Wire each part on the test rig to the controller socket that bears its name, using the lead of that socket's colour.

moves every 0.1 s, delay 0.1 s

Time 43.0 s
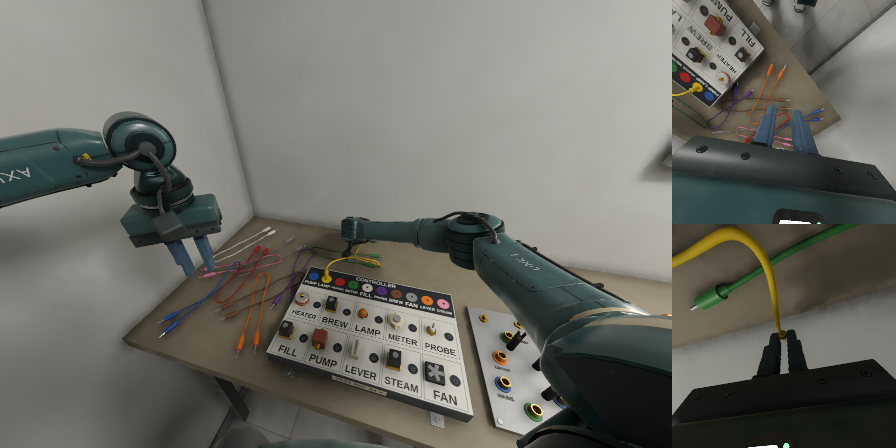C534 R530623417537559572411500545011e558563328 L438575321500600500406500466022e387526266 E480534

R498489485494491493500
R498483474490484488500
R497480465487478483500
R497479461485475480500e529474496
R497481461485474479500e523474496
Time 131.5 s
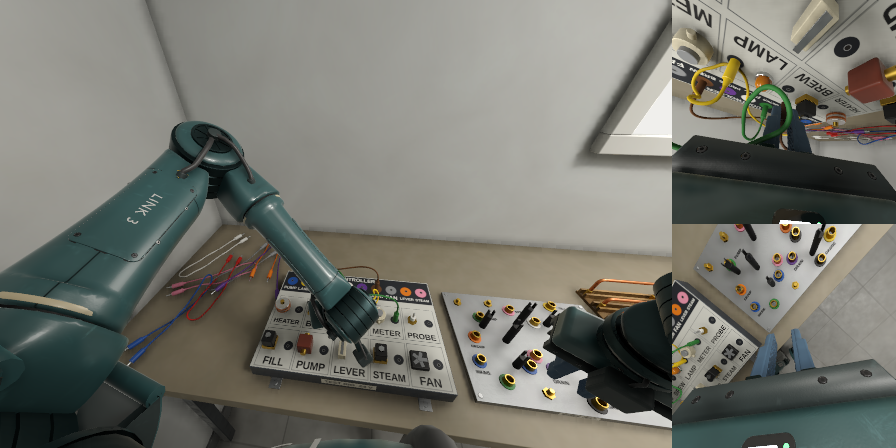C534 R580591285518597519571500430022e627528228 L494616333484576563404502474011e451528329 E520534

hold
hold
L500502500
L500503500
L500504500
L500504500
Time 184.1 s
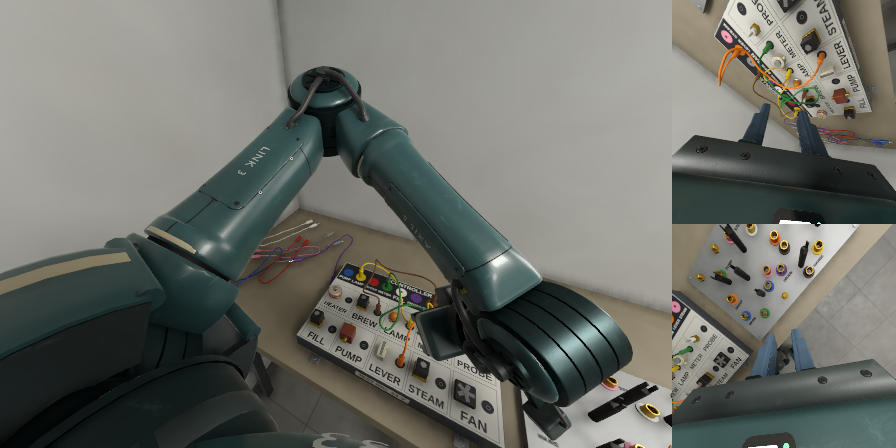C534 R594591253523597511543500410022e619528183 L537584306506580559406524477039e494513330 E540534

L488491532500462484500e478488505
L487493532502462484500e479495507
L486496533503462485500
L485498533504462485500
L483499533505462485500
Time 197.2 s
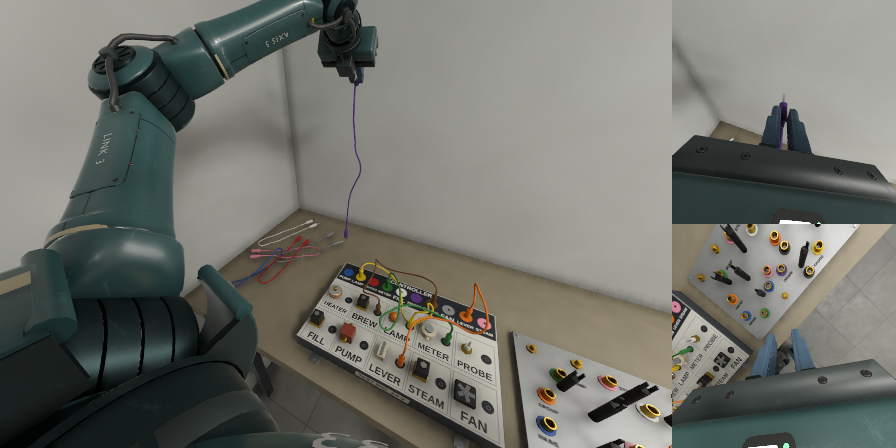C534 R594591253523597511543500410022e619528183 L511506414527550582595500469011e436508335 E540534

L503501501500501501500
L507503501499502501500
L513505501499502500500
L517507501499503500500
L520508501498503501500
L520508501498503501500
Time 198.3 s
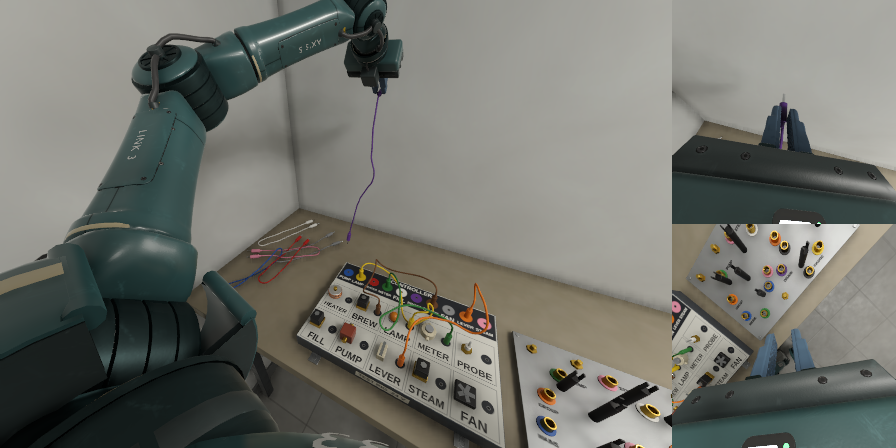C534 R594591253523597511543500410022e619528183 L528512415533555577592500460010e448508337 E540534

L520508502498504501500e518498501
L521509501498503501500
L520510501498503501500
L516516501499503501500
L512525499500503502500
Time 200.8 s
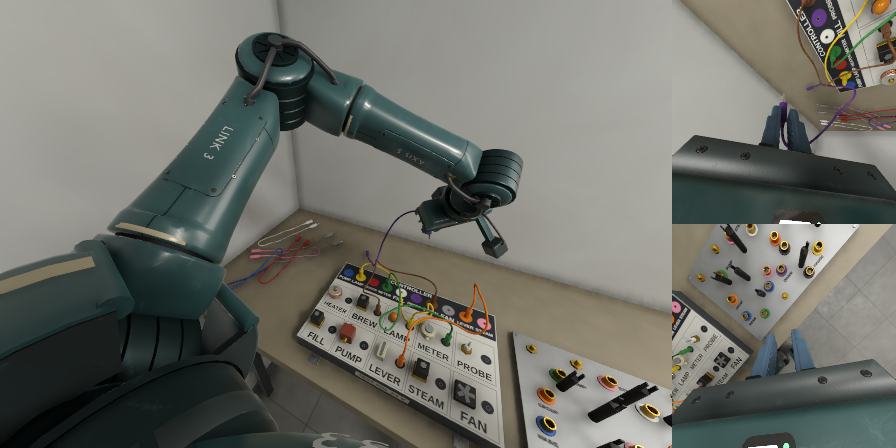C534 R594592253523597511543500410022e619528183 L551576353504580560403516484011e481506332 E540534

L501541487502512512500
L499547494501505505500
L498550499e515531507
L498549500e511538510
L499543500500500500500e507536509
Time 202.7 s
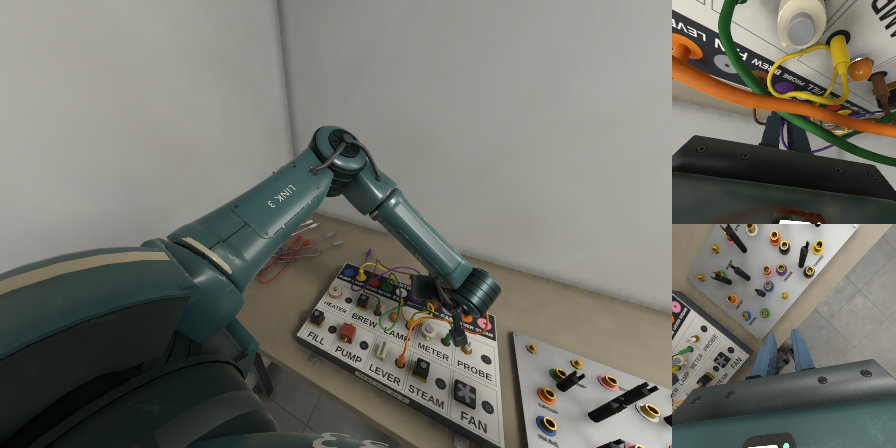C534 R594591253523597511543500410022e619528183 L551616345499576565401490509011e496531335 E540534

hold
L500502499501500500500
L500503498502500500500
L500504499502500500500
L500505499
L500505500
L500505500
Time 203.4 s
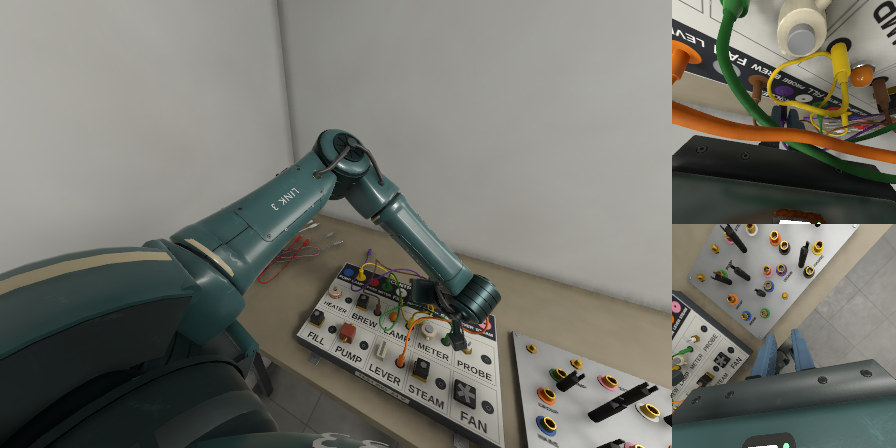C534 R594591253523597511543500410022e619528183 L551618344499575567401490509011e497532335 E540534

L500505500
L500505499
L500505499
hold
hold
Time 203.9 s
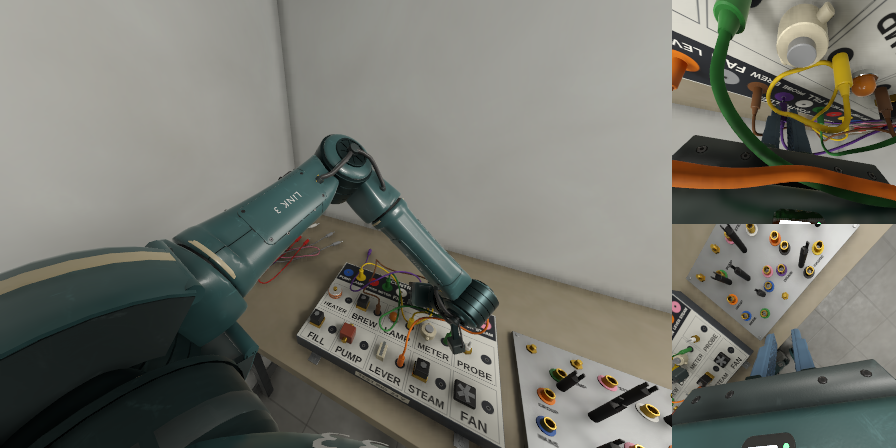C534 R594591253523597511543500410022e619528183 L551620344499574567401490509011e498534334 E540534

hold
L499503500
L499504500
L499505499
L499506499500500501500e500507501
L499507499e499511502
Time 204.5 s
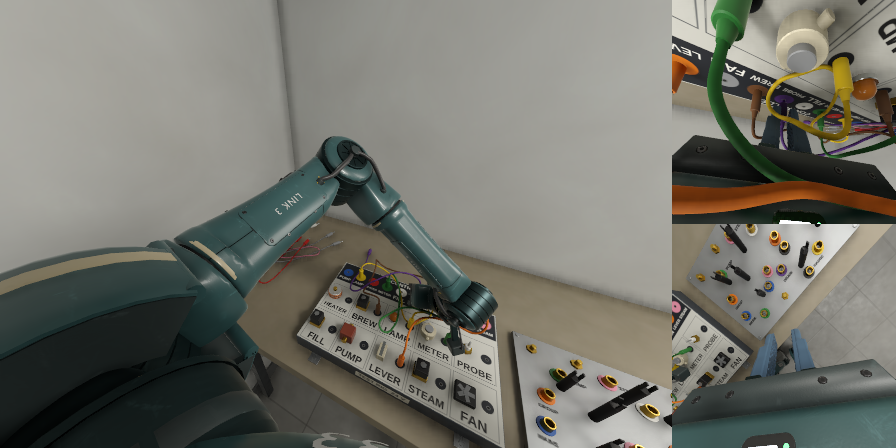C534 R594591253523597511543500410022e619528183 L551621344499574567401491509010e498534334 E540534

L499508499e496512504
L499510499e497511503
L499511499
L499511498
L498511498
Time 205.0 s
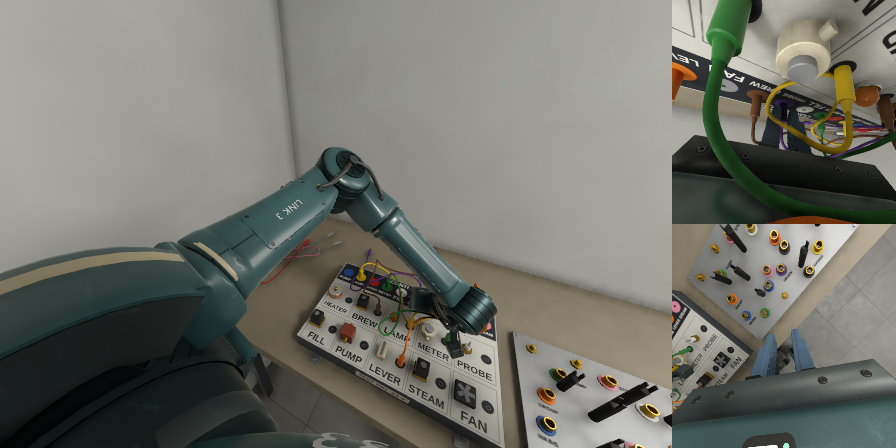C534 R594591253523597511543500410022e619528183 L551623344499573568401490509010e498539335 E540534

L498512498
hold
hold
L498506499498500501500
L498501499499500500510
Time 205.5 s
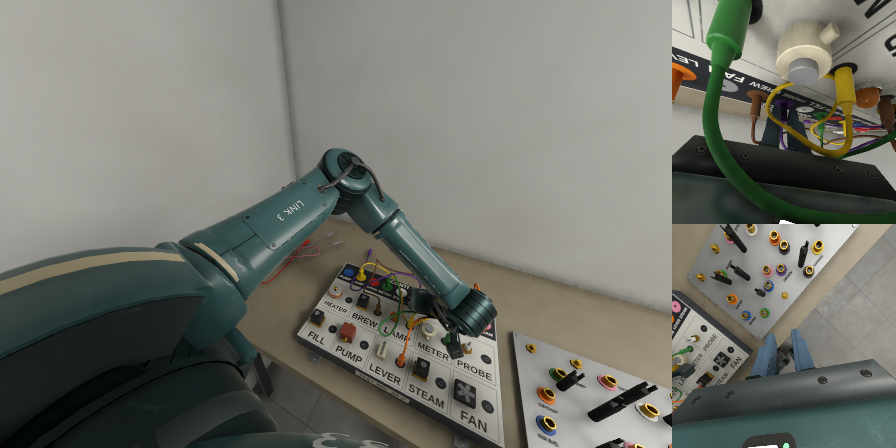C534 R594591253523597511543500410022e619528183 L551623344499572569401491508010e499539335 E540534

L498500500499500500506
hold
hold
L501499499
L501496497
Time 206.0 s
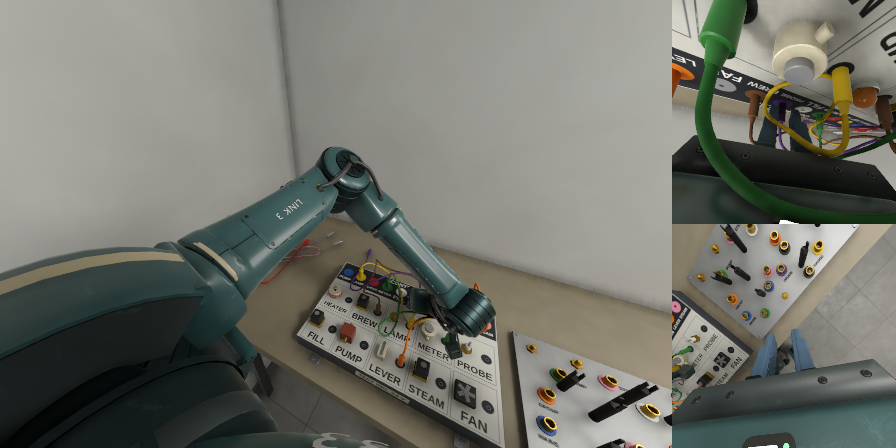C534 R594591253523597511543500410022e619528183 L551623344499572569401491508016e498538335 E540534

L500491494
L500481489
L500471487
L500461488
L500453491500500500522
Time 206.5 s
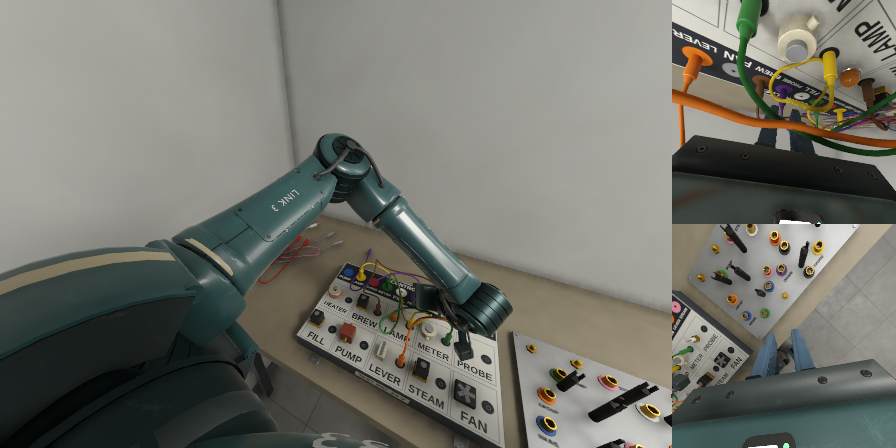C534 R594591253523597511543500410022e619528183 L551615340499572569401491509016e497533335 E540534

L499450498500497497500
L497451506499492493500
L494459515498484485500
L491468522497477478500
L489478526496473474500
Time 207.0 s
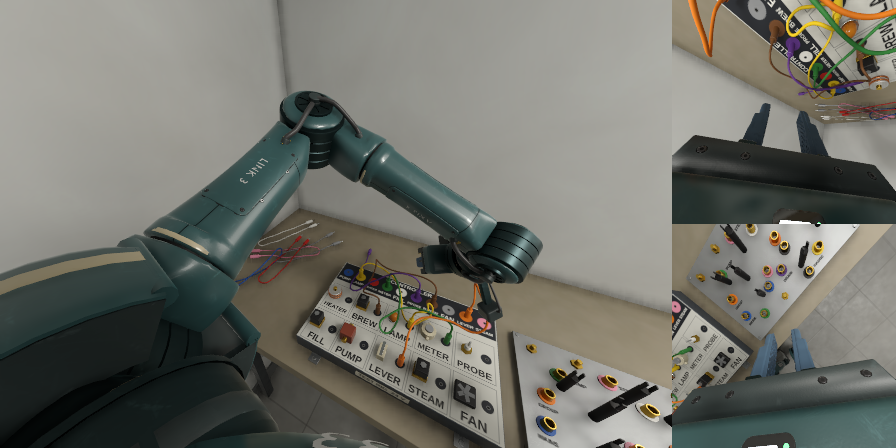C534 R594591253523597511543500410022e619528183 L549588342500574567401508491038e488520336 E540534

L489484528496471472500
L489490529496470471500
L489494529496470471500
L489498528496470472500
L490502528496470472500
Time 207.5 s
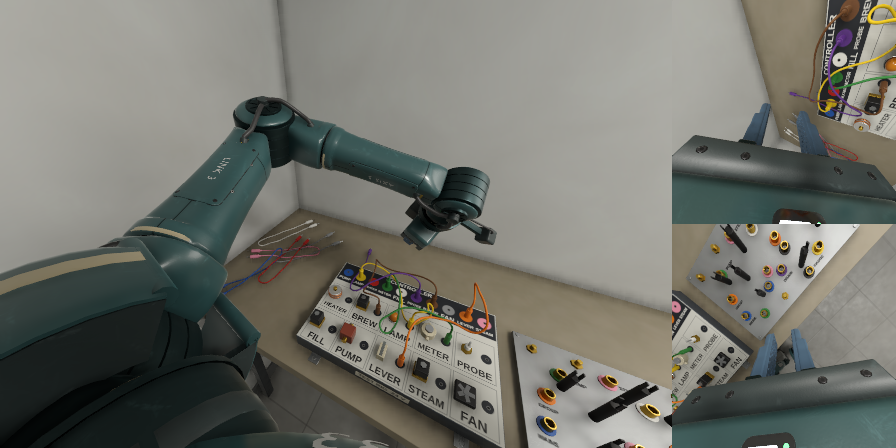C534 R594591253523597511543500410022e619528183 L543581357505579562437550441038e471522343 E540534

L490507529496470471500e475513506
L490510530496470471500
L489514529496470471500
L489518529496471471500
L490523529496471471500
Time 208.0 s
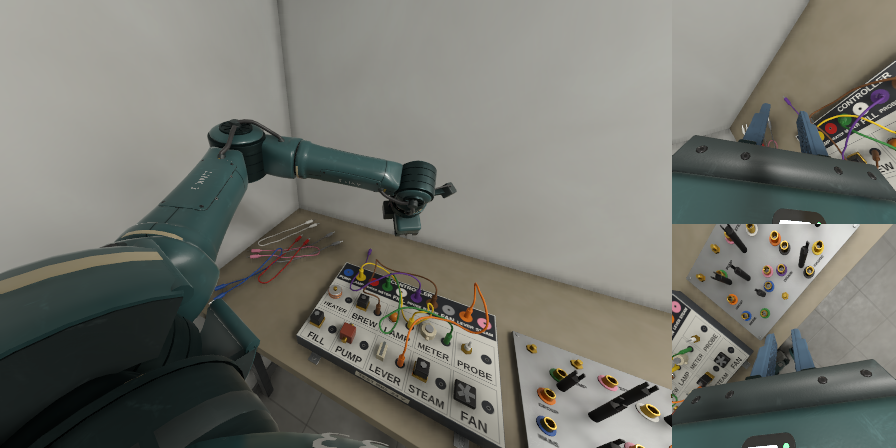C534 R594591253523597511543500410022e619528183 L538585371512579560503560420038e457530346 E540534

L489527529496470472500
L489530529496470472500
L489534530496470471500
L490538529497471471500e491524499
L489541527497472473500
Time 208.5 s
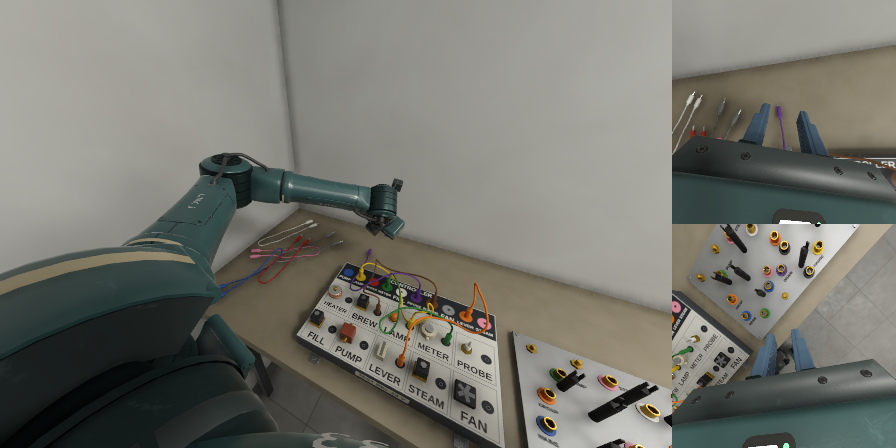C534 R594591253523597511543500410022e619528183 L532602389520575563577528442038e448544347 E540534

L490541522497478479500
L491537516498485485500
L494526509499491491500
L496516503
L499507500
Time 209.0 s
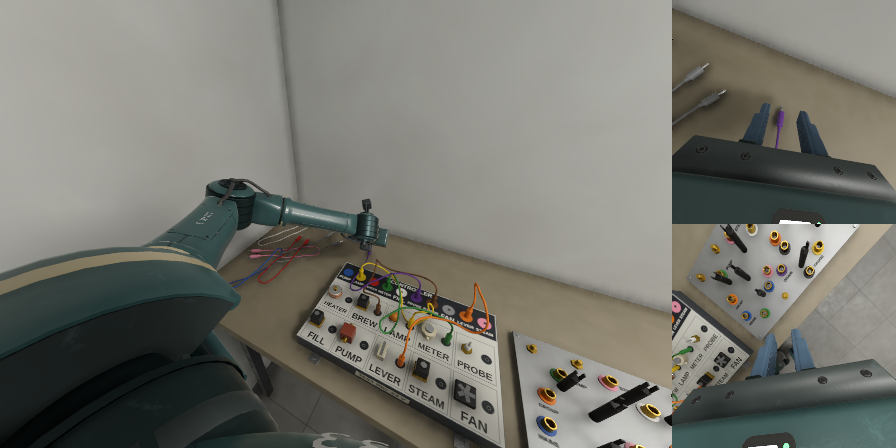C534 R594591253523597511543500410022e619528183 L527620398522572566595501468038e446555346 E540534

hold
L500500500500500500500
hold
L500501500500500500486
L501505501497500501500
L502510503495500502500
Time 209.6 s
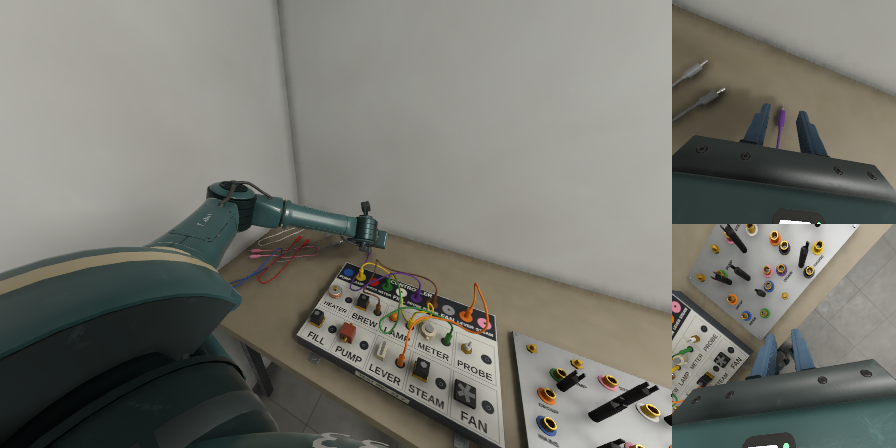C534 R594591253523597511543500410022e619528183 L527622399522572566595500469032e446556346 E540534

L503515504493500502500
L502519502493500502500
L500518500495500501500e508504500
L499515498e505502500
L499510497
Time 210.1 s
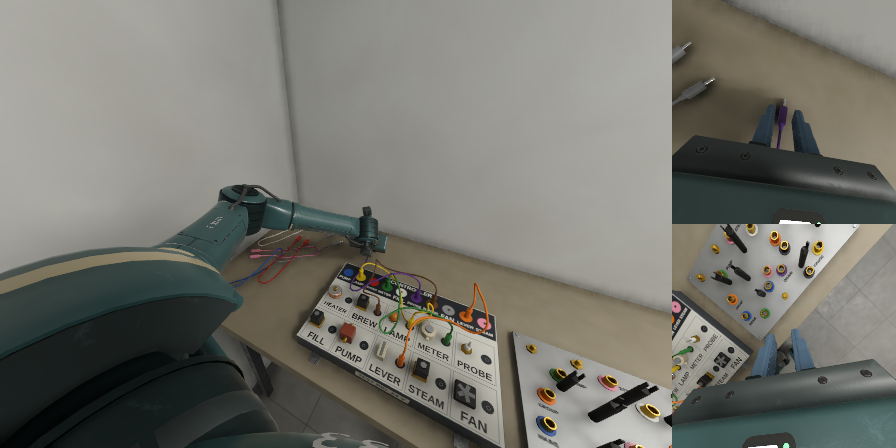C534 R594591253523597511543500410022e619528183 L528631400519579558595500469024e451559346 E540534

L500506498
hold
hold
L500500500500500500476
hold
hold
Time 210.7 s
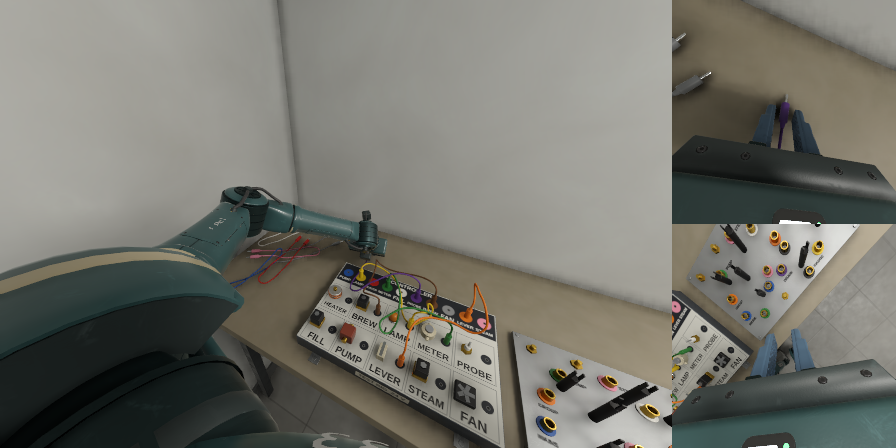C534 R594592253523597511543500410022e619528183 L528633399519579558595500469023e451559346 E540534

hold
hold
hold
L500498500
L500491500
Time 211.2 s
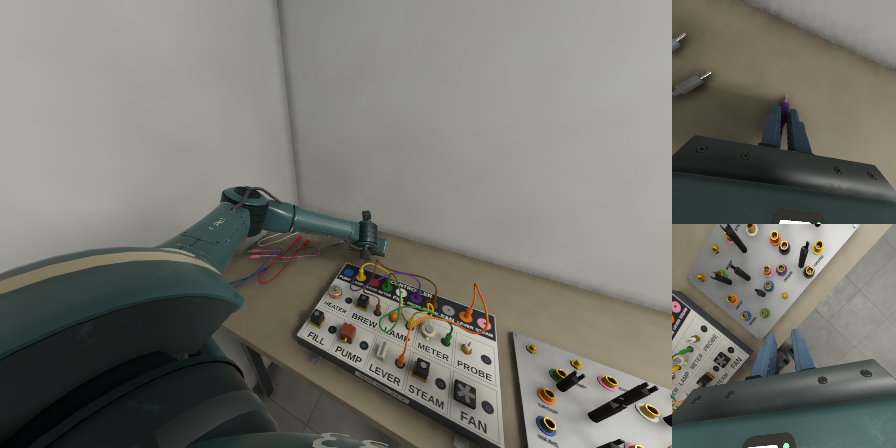C534 R594592253523597511543500410022e619528183 L528633399519579558595500469011e451559346 E540534

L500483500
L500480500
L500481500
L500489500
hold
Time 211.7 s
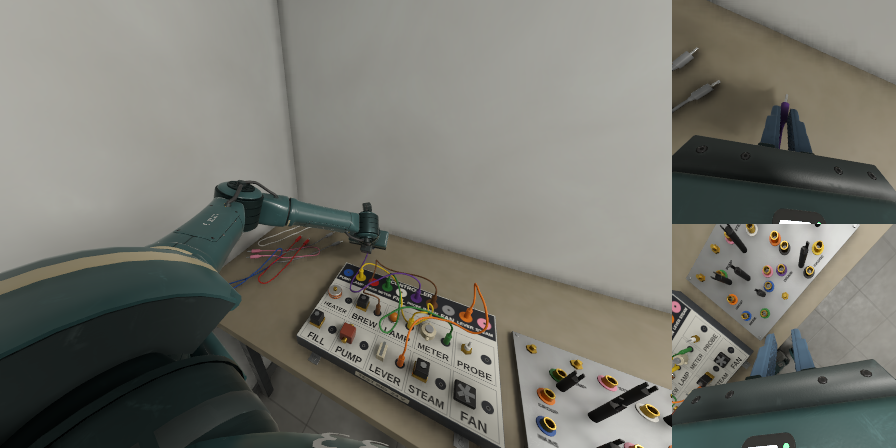C534 R594592253523597511543500410022e619528183 L528625399519579558595500469012e449556346 E540534

L500500500
hold
L500499499500501501500
L502492496501504502500
L506482490502509504500
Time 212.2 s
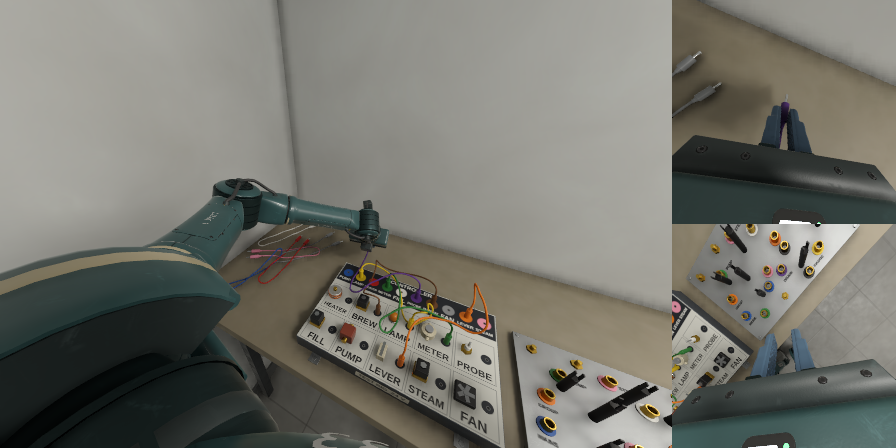C534 R594592253523597511543500410022e619528183 L528624399519579558595500468011e449556346 E540534

L511469481503518507500
L515459474504525510500
L518455469506530512500e494474501
L519456467507532513500
L520459466508533513500
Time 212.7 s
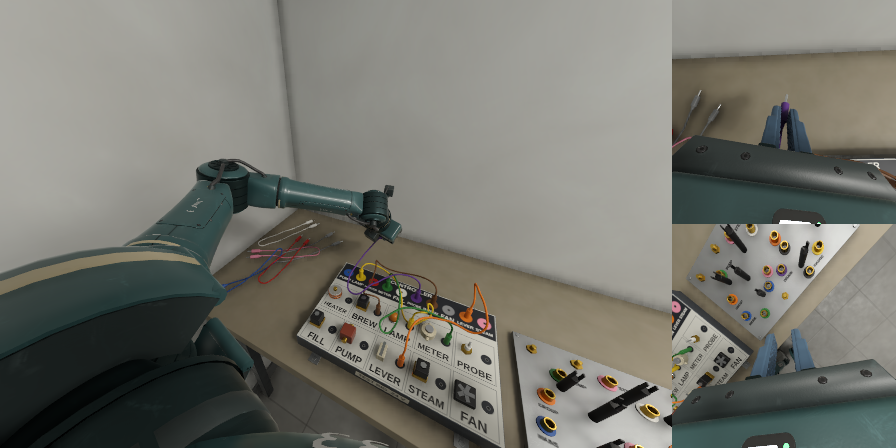C534 R594592253523597511543500410022e619528183 L534607387529578555576517437011e446546346 E540534

L519462465509533514500
L519465465511533514500
L520468466512533514500
L520472466512533514500e509480499
L519475466513533514500e512479498
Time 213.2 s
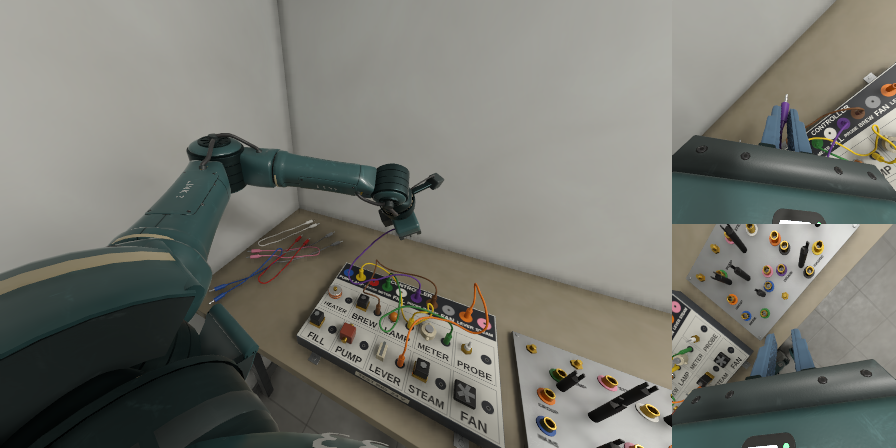C534 R594592253523597511543500410022e619528183 L546585367542577547512547413011e447536346 E540534

L519478466514533514500
L518481466515532514500
L518485466516532514500
L519489466516532515500
L519493466517532515500e523482495
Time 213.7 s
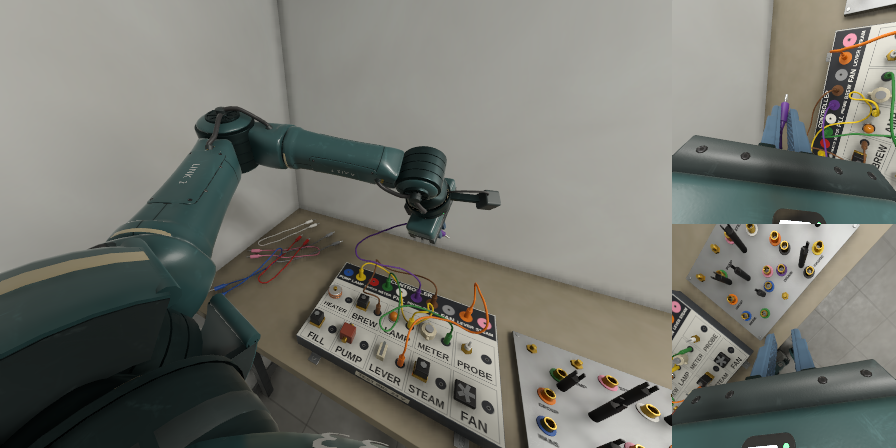C534 R594591253523597511543500410022e619528183 L555574348549577541449563442011e455526345 E540534

L518496466517532515500
L517499466518532514500
L517502466518531514500
L518505466518531515500
L518508467519531516500
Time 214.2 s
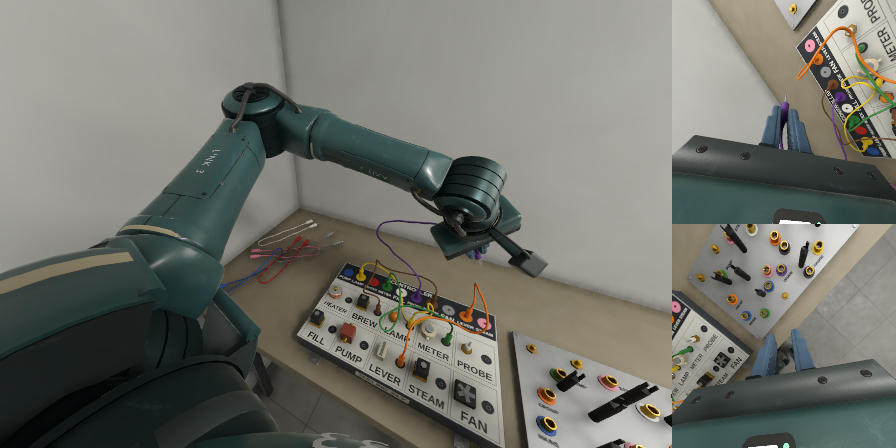C534 R594591253523597511543500410022e619528183 L564573331551577538417556498011e469518341 E540534

L517512467520531516500e535487484
L517516467520530515500
L517521467519529515500
L515527470518526515500
L511536478514520511500
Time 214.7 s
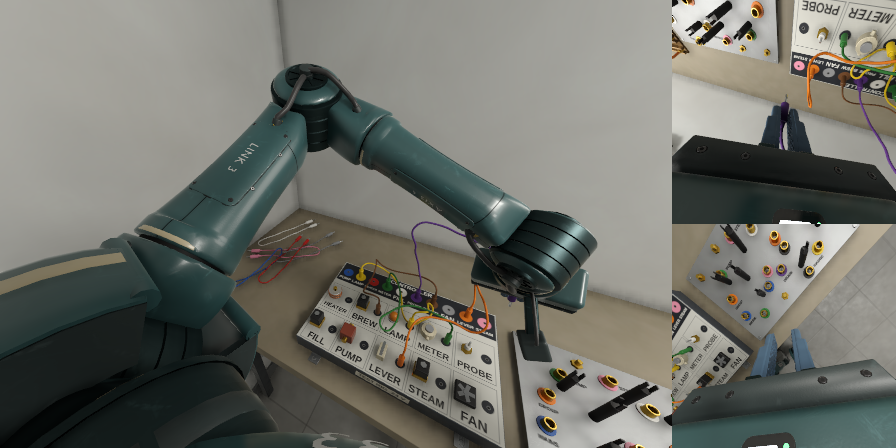C534 R594591253523597511543500410022e619528183 L574582311549579538426515565011e488512333 E540534

L506544486508513507500
L501549494504506504500
L498550499
L498544500
L498535500
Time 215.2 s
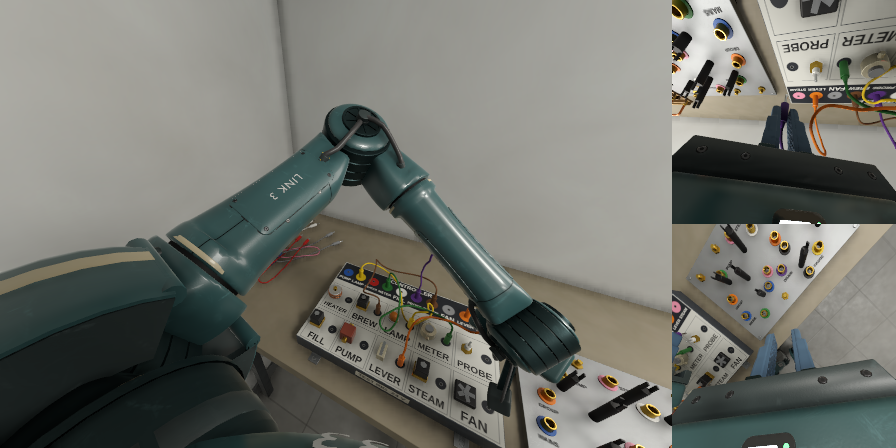C534 R594591253523597511543500410022e619528183 L576605306547579539437499578011e503523328 E540534

L499523500
L499513500
L499506500
hold
hold
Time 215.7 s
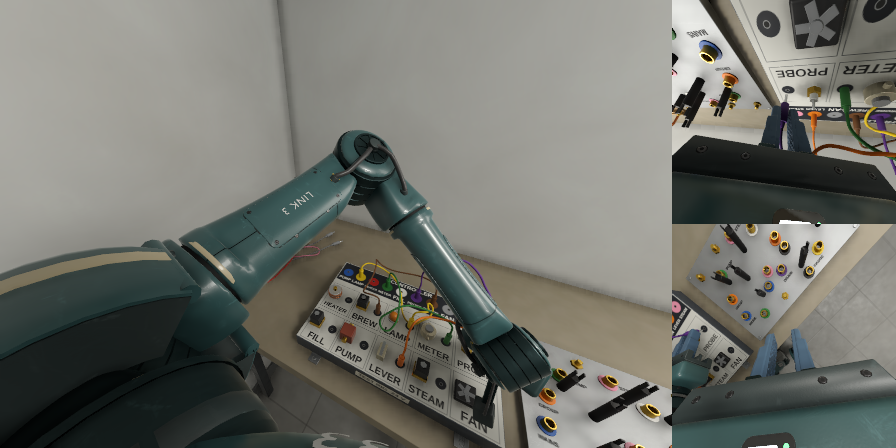C534 R594591253523597511543500410022e619528183 L575616306548579539437499578011e505531329 E540534

hold
hold
hold
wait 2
L501501501501501499500
L501503501502501498500
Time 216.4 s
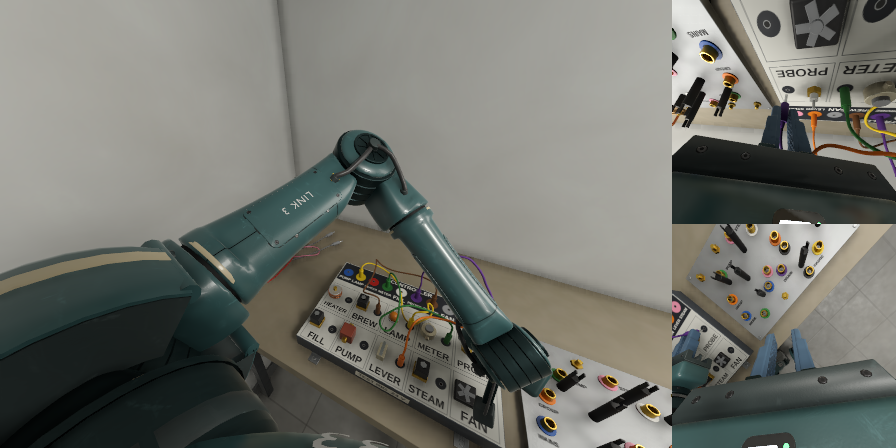C534 R594591253523597511543500410022e619528183 L576616306548579539437499578011e505531329 E540534

L501505501502500498500
L500505500
L500505500
L500505500
L500505501
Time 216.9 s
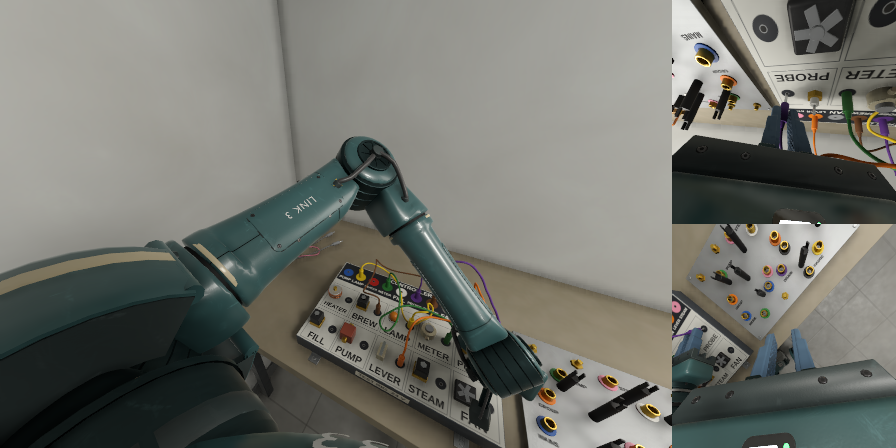C534 R594591253523597511543500410022e619528183 L576619306550577541437499578011e506533328 E540534

L500505500
L500505500
L500504499
hold
hold
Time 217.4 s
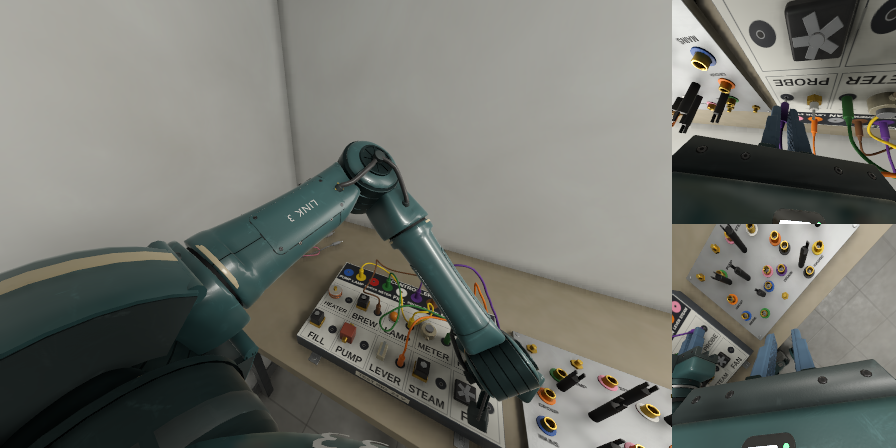C534 R594591253523597511543500410022e619528183 L576620306550576541437499578011e507534328 E540534

hold
L499504500
L499506499
L499508499
L499508499
L499509499
L499511499e503504498
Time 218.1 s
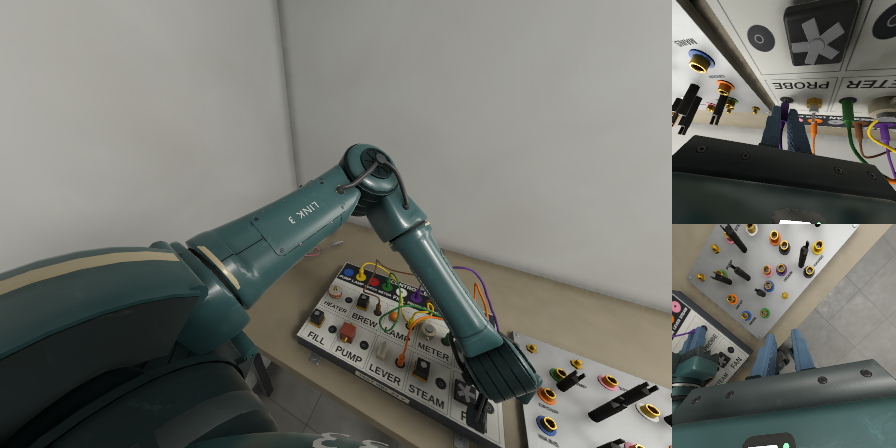C534 R594591253523597511543500410022e619528183 L576621306550576542437499578011e507536328 E540534

L498513499
L498514499
L498514498
L498510498
hold
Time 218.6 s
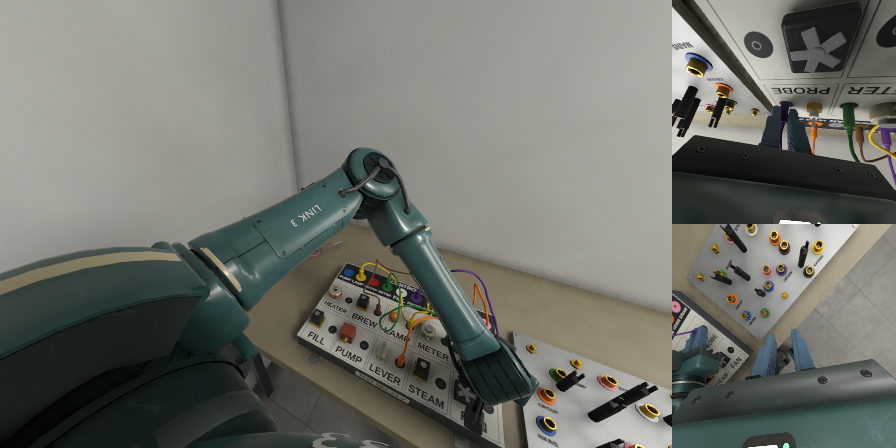C534 R594592253523597511543500410022e619528183 L576623306551575542437499578011e508537328 E540534

hold
hold
hold
hold
hold
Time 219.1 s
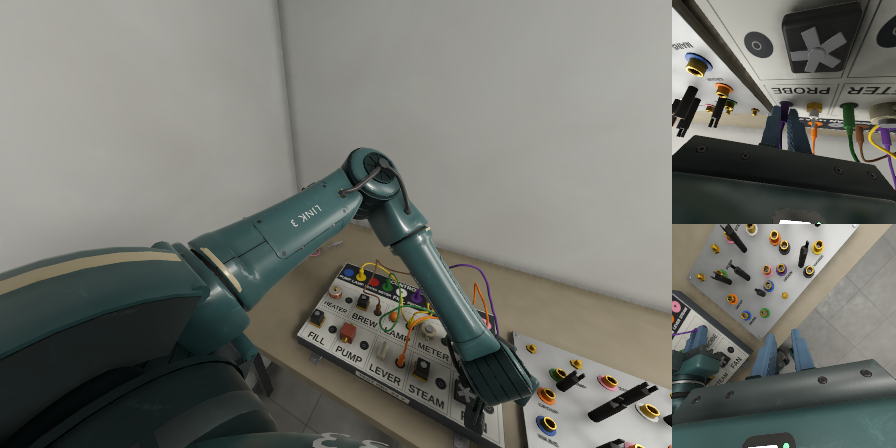C534 R594591253523597511543500410022e619528183 L576623307551575542437499578011e508537328 E540534

L499505499499500501500
L499501500500500500510
L500500500500500500506
hold
hold
L500499499
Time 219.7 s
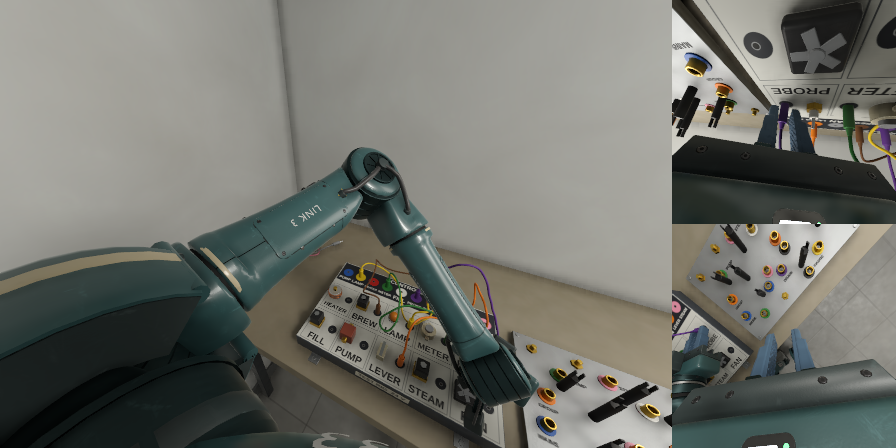C534 R594591253523597511543500410022e619528183 L576623306551575542437499578017e508537328 E540534

L498496498
L495491496
L492481494
L490470492
L491458492
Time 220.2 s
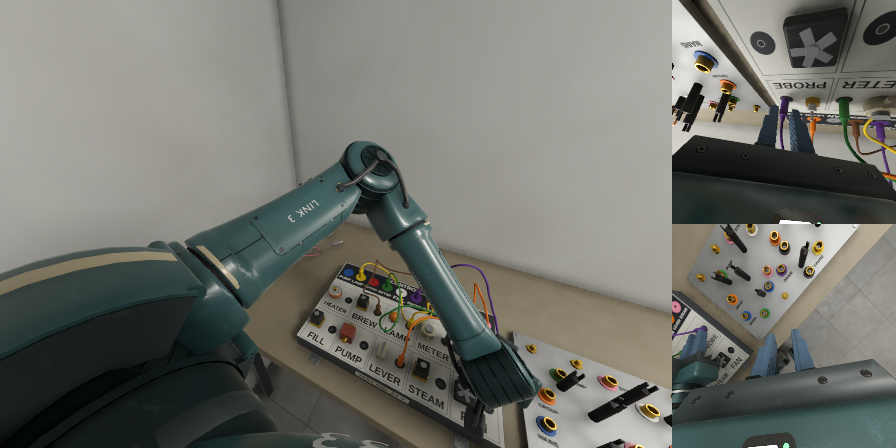C534 R594591253523597511543500410022e619528183 L575620305551575542437499578017e507533328 E540534

L492451495499500501527
L490451503496497501500
L486457511492494501500
L476471521484488503500
L466484530477483504500e443495525
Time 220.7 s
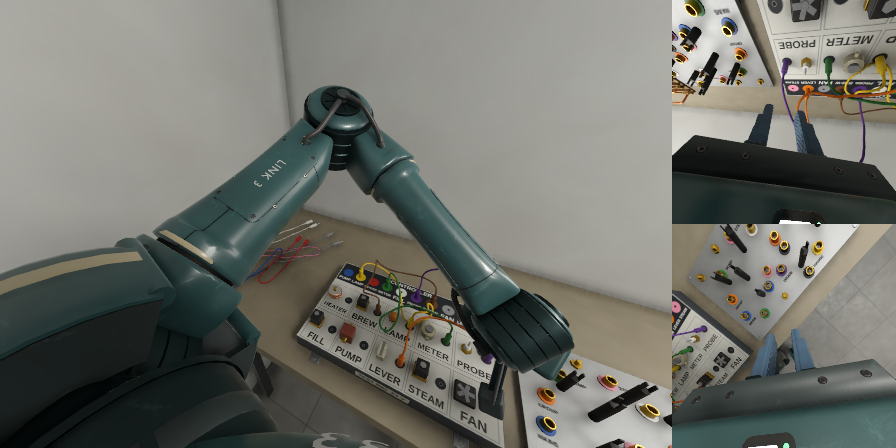C534 R594591253523597511543500410022e619528183 L568594305549578540434503575035e495517331 E540534

L461492534473481503500e434505526
L459496536472479502500e432513522
L459499536472478501500e432519516
L460500536472478500500e435521509
L460501535472477499500
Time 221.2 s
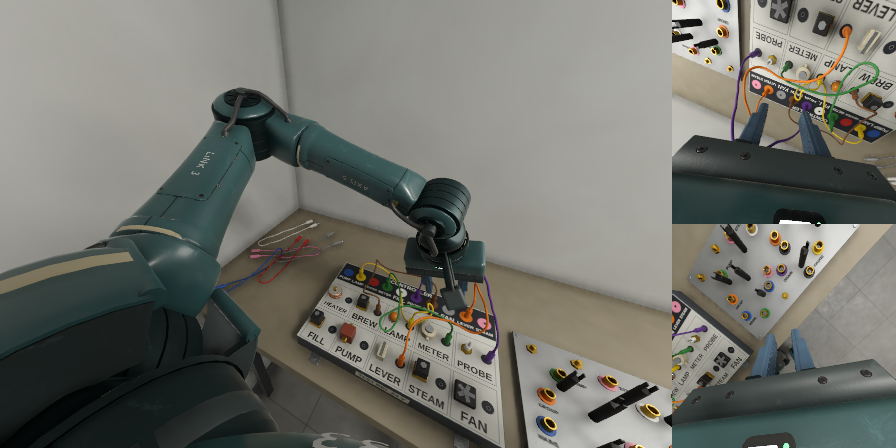C534 R594591253523597511543500410022e619528183 L550589321536592515414526543044e460520343 E540534

L461501536473476498500
L462502536474475497500
L463503537475475496500
L463505538476474495500
L463506538478473495500
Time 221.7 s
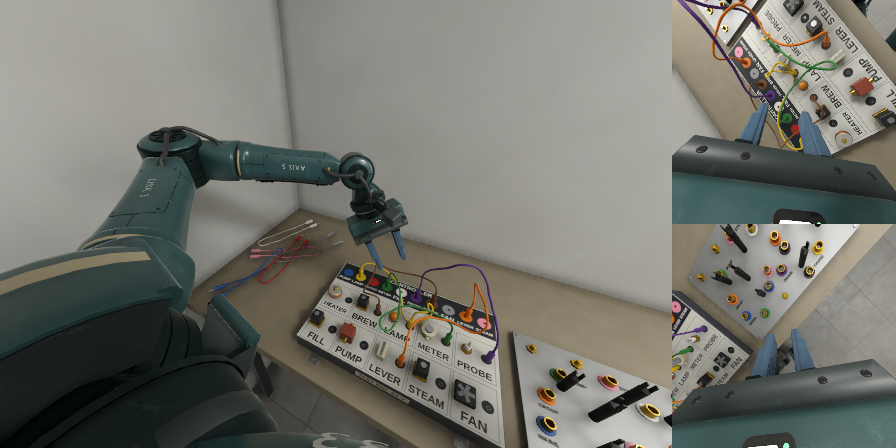C534 R594591253523597511543500410022e619528183 L527589343542589482410538478044e429534342 E540534

L464507539479472494500
L465509540481471494500
L464511541482469494500
L464511542484469493500
L464513543486468493500
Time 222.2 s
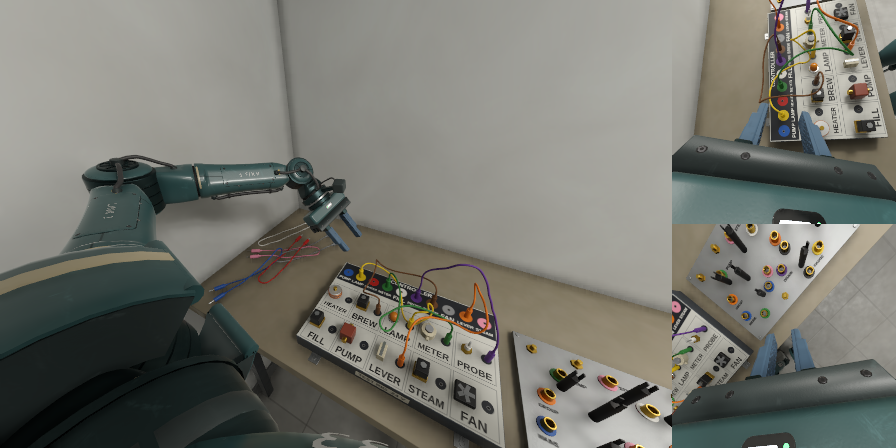C534 R594591253523597511543500410022e619528183 L509593362561575477437529427044e412543333 E540534

L464515544488467494500
L463517545489467494500
L462519545491467494500
L461521546493466495500
L460522546495465496500
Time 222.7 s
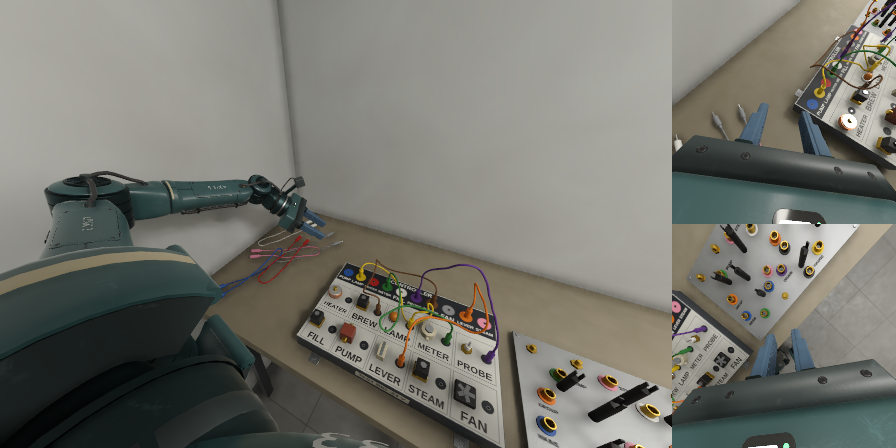C534 R594591253523597511543500410022e619528183 L487602389578563507502509400044e403546326 E540534

L460524546496465496500
L460527545498466497500
L465529538499471498500
L473528528500479499500
L483523516501488500500e509504509
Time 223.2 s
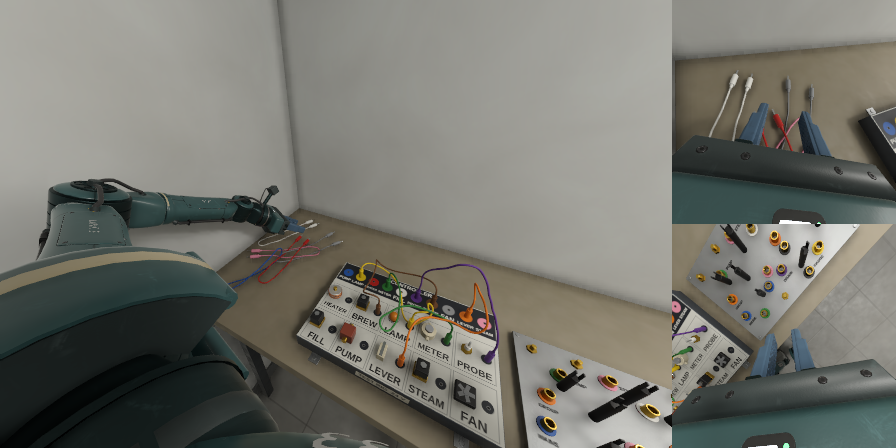C534 R594591253523597511543500410022e619528183 L465616413564559549561500420044e403548326 E540534

L493515507501495500500e507501507
L498506502
L500502500
hold
hold
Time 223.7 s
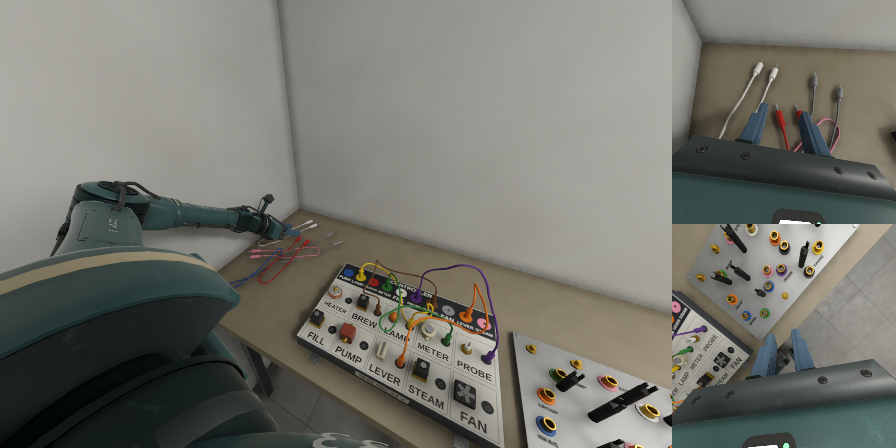C534 R594592253523597511543500410022e619528183 L460623418558559556569500428044e406549328 E540534

hold
hold
L503504501500496500482
L505509503500492500500
L506514504500489500500
L505517504500488500500
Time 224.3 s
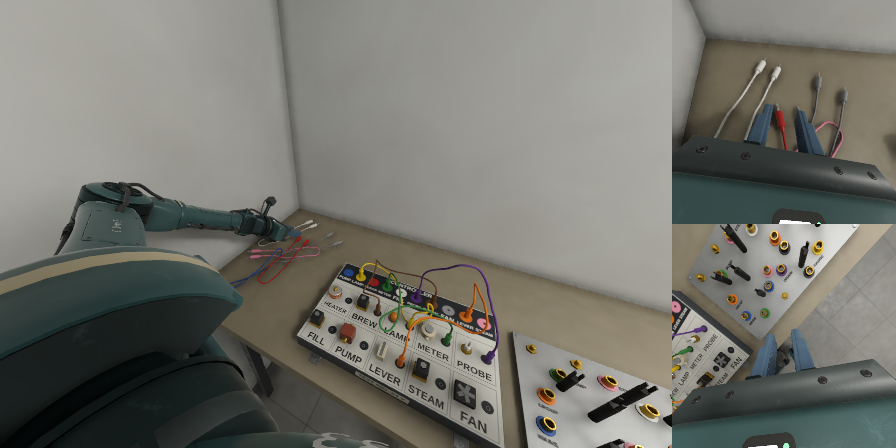C534 R594592253523597511543500410022e619528183 L461626419554559561575500434028e407550329 E540534

L502518502500492500500
L500516501
L500510501
L500505500
hold
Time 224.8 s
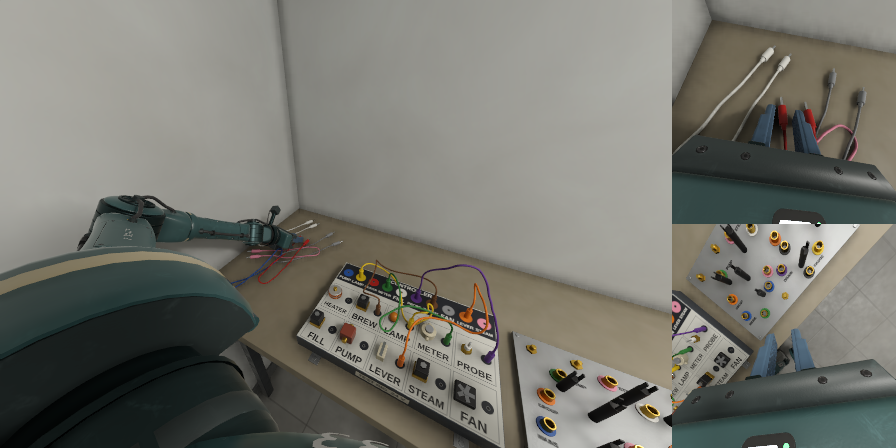C534 R594592253523597511543500410022e619528183 L462634420548559565581500441026e409556330 E540534

hold
hold
L500500500500500500474
hold
hold
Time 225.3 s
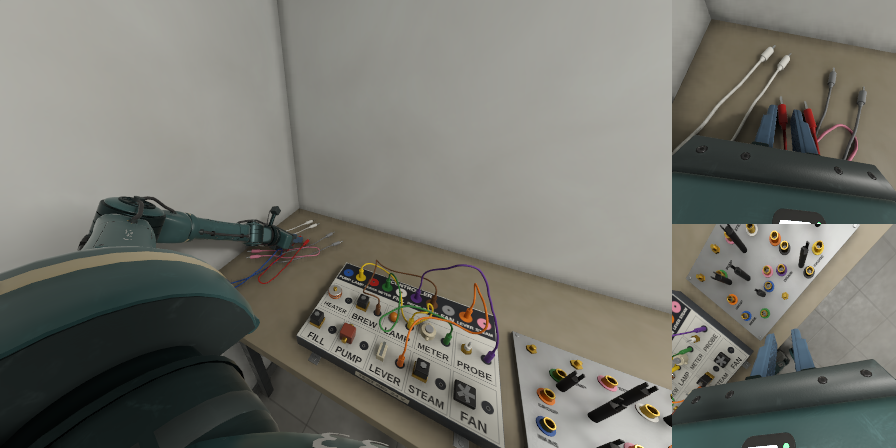C534 R594592253523597511543500410022e619528183 L462634419548559565581500441016e409556330 E540534

hold
hold
hold
L500496500
L500488500
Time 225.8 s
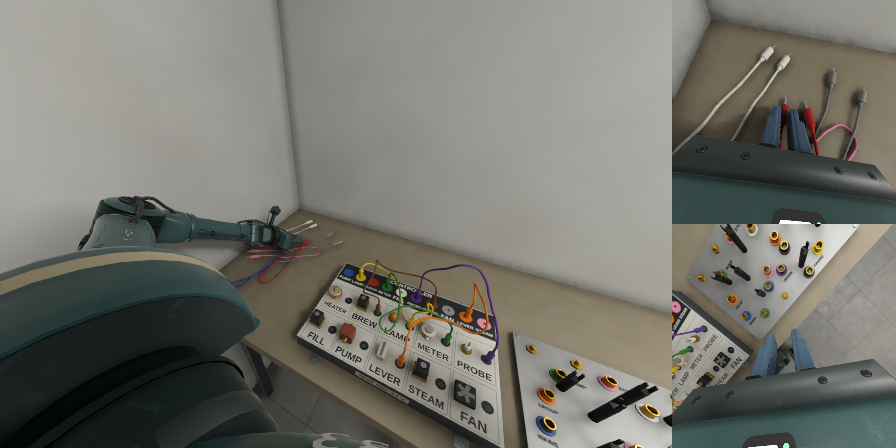C534 R594592253523597511543500410022e619528183 L462634419548559565581500441011e409556330 E540534

L500481500
L500480500
L500485499
hold
hold
